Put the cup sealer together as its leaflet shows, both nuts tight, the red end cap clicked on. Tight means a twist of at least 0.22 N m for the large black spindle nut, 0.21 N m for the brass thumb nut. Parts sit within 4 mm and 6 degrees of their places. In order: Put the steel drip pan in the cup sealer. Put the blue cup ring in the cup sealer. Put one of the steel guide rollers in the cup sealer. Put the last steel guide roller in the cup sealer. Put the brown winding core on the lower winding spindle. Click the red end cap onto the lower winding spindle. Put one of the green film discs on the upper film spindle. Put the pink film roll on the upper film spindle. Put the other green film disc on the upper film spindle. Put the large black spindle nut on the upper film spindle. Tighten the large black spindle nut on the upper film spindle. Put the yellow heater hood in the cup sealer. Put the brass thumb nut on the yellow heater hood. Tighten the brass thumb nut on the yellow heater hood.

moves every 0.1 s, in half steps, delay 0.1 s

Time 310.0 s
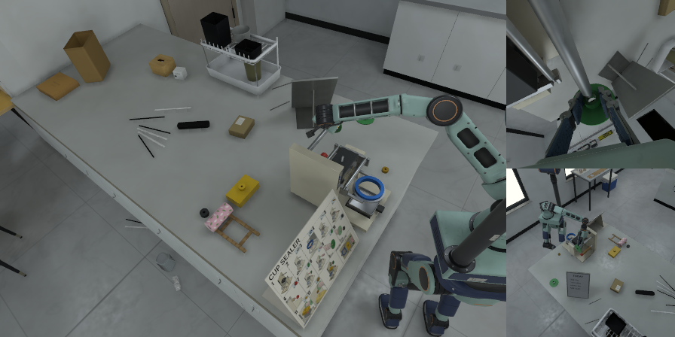C552 R547746488519579559425474560034e617675424

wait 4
R495498490
R491498481500498500500
R485498477
R485498481
R485500481
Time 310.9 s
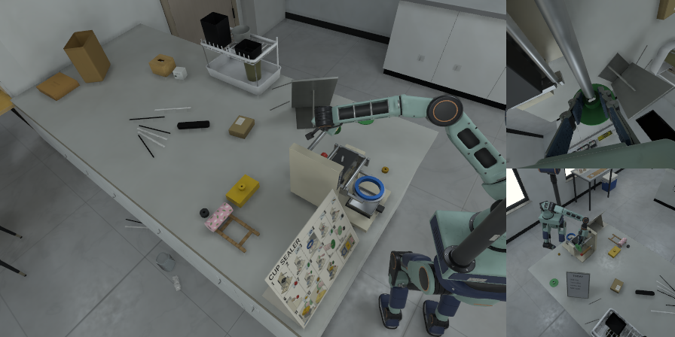C552 R546746485519579559424474560034e616674423

R485500481
R485500481
R485500481
R485500483
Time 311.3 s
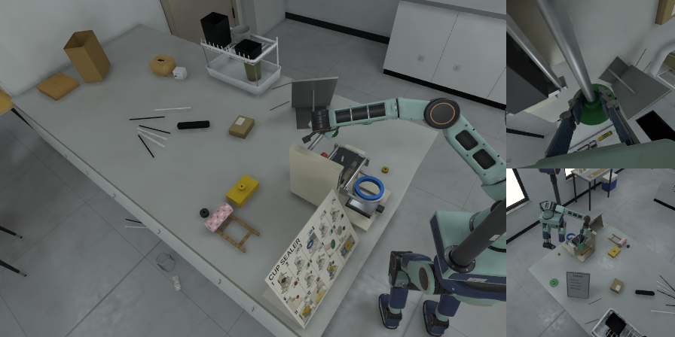C552 R542746480519579559424474560034e614675421

R485500483
R487500483
R487500483
R487498483
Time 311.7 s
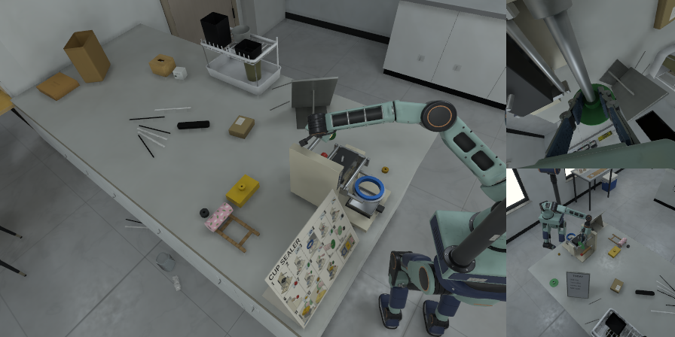C552 R539746477519579559424474560034e611676419

R489498485
R495500492
hold
hold
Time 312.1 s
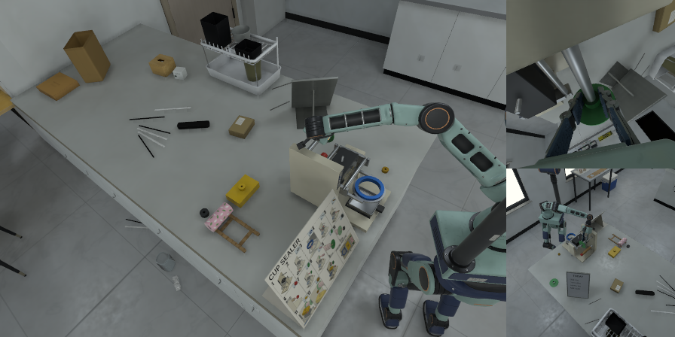C552 R537746474519579559424474560034e609676418

hold
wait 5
R500498500500500500521
hold
hold
